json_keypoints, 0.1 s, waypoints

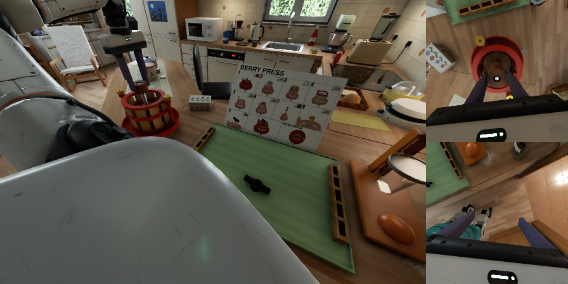R 330 -280 347, 0 0 -100, 0 -100 0, 128. L 174 705 231, 0 0 -100, -89 -45 0, 53. Base. Head 58 44. Camera 114 69 471, 38 61 -69, 85 -53 0
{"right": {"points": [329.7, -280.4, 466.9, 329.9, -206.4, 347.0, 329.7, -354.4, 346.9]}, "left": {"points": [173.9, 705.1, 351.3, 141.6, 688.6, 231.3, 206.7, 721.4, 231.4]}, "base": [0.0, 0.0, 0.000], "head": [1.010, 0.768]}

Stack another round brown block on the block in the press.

{"right": {"points": [329.4, -280.4, 467.0, 329.7, -206.4, 347.0, 329.4, -354.4, 347.0]}, "left": {"points": [173.8, 705.4, 298.9, 146.7, 690.9, 178.9, 201.5, 719.0, 178.9]}, "head": [1.008, 0.768]}
